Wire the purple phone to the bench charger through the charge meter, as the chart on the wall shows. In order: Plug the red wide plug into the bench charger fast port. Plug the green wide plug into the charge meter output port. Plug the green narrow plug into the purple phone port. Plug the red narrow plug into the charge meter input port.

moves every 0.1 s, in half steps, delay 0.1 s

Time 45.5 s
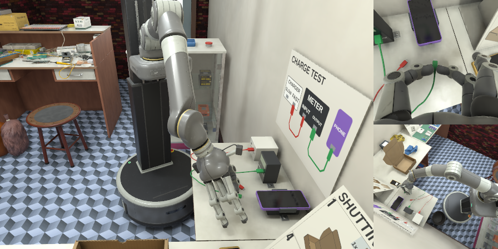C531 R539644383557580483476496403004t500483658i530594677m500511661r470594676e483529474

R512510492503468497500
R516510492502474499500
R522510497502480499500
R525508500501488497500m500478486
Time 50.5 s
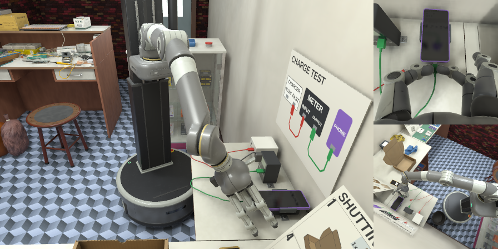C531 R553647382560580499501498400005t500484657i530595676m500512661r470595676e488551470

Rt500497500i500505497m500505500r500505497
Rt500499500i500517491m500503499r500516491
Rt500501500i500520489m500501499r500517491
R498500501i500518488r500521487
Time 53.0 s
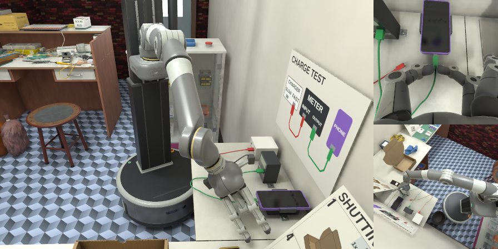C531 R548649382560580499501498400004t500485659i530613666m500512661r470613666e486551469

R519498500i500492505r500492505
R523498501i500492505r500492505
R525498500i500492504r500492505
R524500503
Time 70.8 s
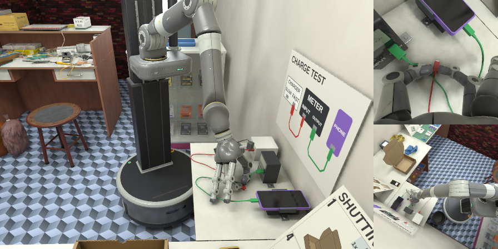C531 R550658407536582454431490428010t500481658i530625657m500514660r470625657e511519492

Rm500494500
Rm500495500
R496506499m500495500
Rm500498500
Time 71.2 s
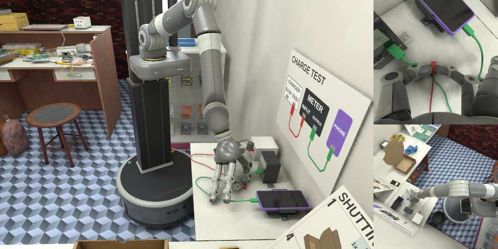C531 R550658407535582454431490429006t500479657i530625657m500508661r470625657e511520492

Rt500506498i500497502m500491494r500498502
Rt500512495i500493506m500483488r500494505
Rt500517492i500493506m500477483r500492507
Ri500492506m500476483r500493506
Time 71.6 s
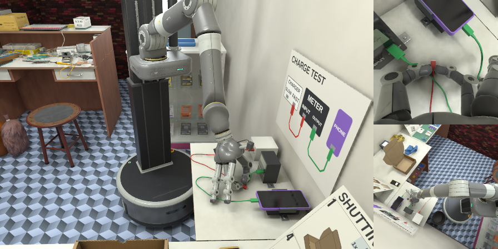C531 R550658407535582454431490429005t500479657i530620661m500508661r470622660e511520492

Ri500492506r500492506
Rt500517491i500492506m500475482r500491507
Ri500492505r500491507
Ri500492505
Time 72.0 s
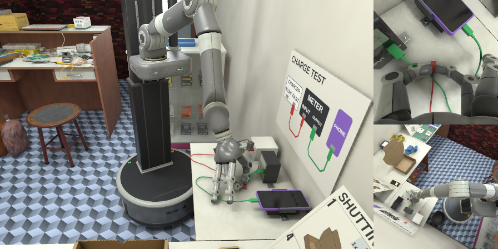C531 R549657407535582454431489429004t500480658i530611668m500508661r470618663e512519493

Rt500518491i500492505r500491507
Ri500492505
hold
hold
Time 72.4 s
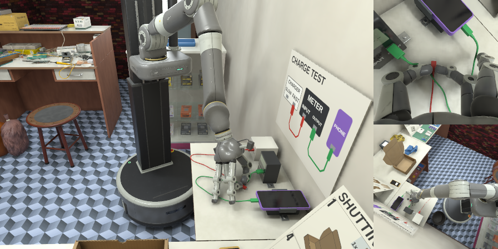C531 R549657407534582454431488429004t500481658i530602674m500508661r470616665e512519493

hold
hold
R492494501
R487478500
R488466502501496497500t500518489i500499500m500473481r500494504
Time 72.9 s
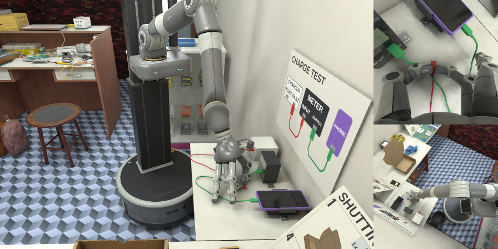C531 R549657407534582454431488429004t500481659i530600675m500508662r470613666e512519493

R490462508502492499500e453464490
R498466513504482499500
R506470519504474499500i500497501r500498501
R510472524504470499500
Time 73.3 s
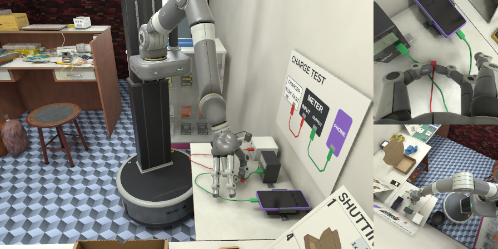C531 R547649409538582457436490424004t500481659i530598675m500508662r470607671e502511492

R515472527504466499500i500497501r500497502e465482495
R513478527506464500500r500496502
R514486529506462500500
R512496530506462500500
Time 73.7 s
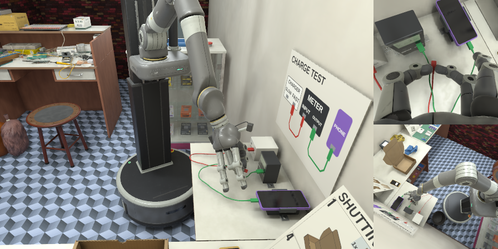C531 R550643414547583470457492410004t500481659i530595676m500508662r470604672e494507490

R512504530506462500500r500498501
R514510529506464498500r500497501
R514514525504466499500
R515514520504470499500m500473480r500497501
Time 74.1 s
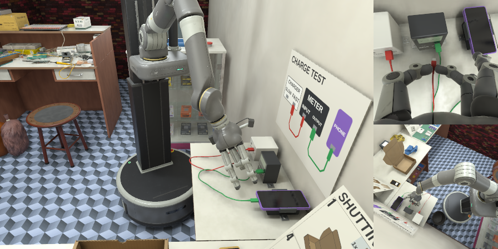C531 R553644421553584487484495401004t500481659i530595676m500508662r470600674e494509488

R518514517504476501500r500496502
R523512511503486501500
R526510508502494499500
R520504504
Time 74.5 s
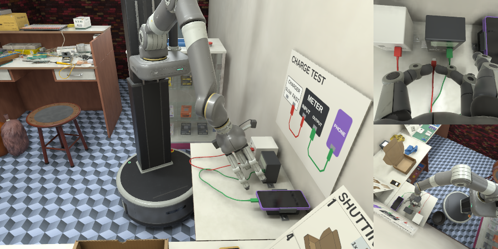C531 R557646425554584498501497400004t500481659i530595676m500508662r470596676e496514486

R511502501
hold
R502500499
hold
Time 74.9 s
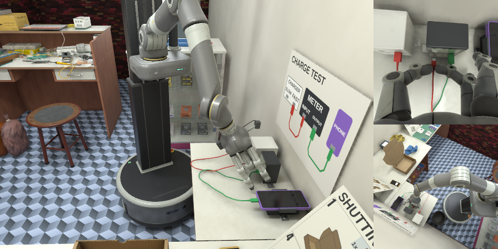C531 R560647425555584499502498400004t500481659i530595676m500508662r470595677e497515486

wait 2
R505500496500498500500
R513500494502496499500
R515500495
R514498498502498499500
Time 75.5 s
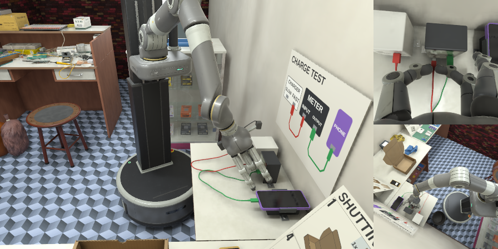C531 R561647425555584500503498400004t500481659i530595676m500508662r470595677e498517486

R511498501
R511500501500500500500
hold
hold
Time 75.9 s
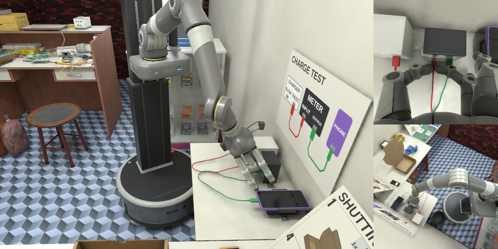C531 R564647424555584502504499400004t500481659i530595676m500508662r470595677e499518486

hold
hold
R507500502
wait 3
R511500503
R514500504
R518500504
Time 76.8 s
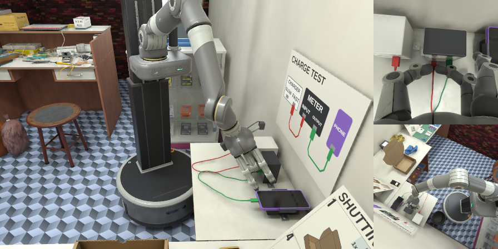C531 R564647424555584502504499400004t500481659i530595676m500508662r470595677e499518486

R520500504
hold
hold
hold
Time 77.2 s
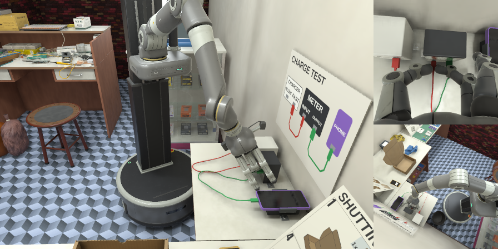C531 R565647424555584501504499400004t500481659i530595676m500508662r470595677e500518486

hold
hold
hold
hold
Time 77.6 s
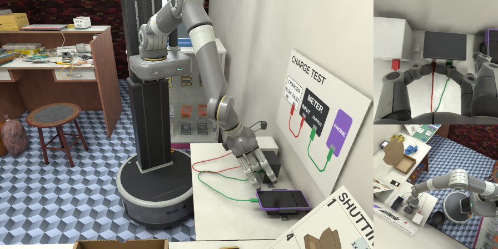C531 R565647424555584502504499400004t500481659i530595676m500508662r470595677e500518486

R503500501
R500500500500500500500t500514492m500479486
R498500501t500505498m500492496
Rt500499500m500501500
Rt500498500m500502500
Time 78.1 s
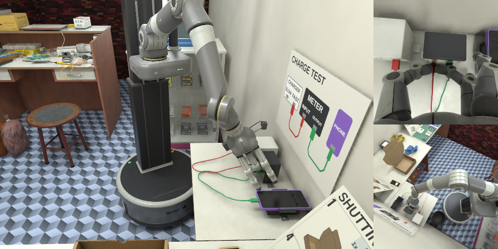C531 R566647424555584502504499400004t500481660i530595676m500508662r470595677e500518486

Rt500496500m500504500
Rt500495500i500502499m500506500r500502499
Rt500499499i500515492m500507499r500515491
Rt500503499i500517491r500519489
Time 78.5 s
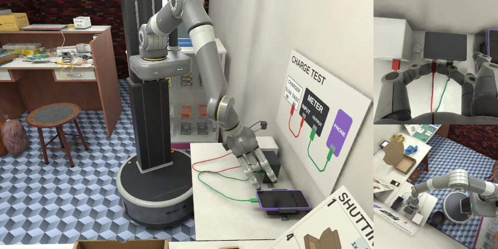C531 R565647425555584502504499400010t500478660i530595676m500511662r470595676e500518486

Rt500504499i500516490m500503499r500519488
Rt500504499i500515489m500501499r500516489
Ri500513490m500500499r500511491
R498500501496502499500r500507494
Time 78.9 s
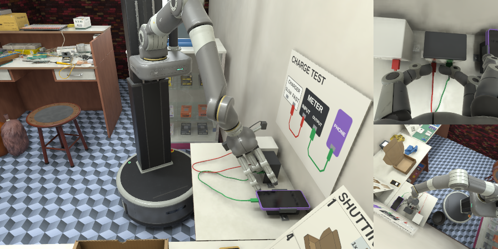C531 R565647424555584501504499400012t500480658i530615665m500516661r470617663e500518486

R494500500492504501500i500505496r500503497
R490500501490506501500r500505496
R491500503490508501500r500506494
R493500504491506499500r500503497
